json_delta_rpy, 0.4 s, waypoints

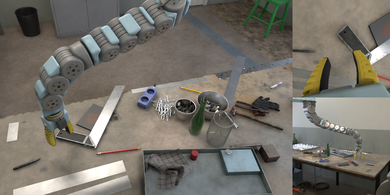R 614 -351 70, 0 0 -100, -85 53 0, 60. Base. Camera 1150 23 880, -71 -7 -70, -16 99 6

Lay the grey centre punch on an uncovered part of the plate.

{"arm": {"position": {"x": 0.6, "y": 1.1, "z": 0.0}, "grip": 0.65}, "base": {"forward": 101.2, "left": 57.9, "turn_left": -9.8}}
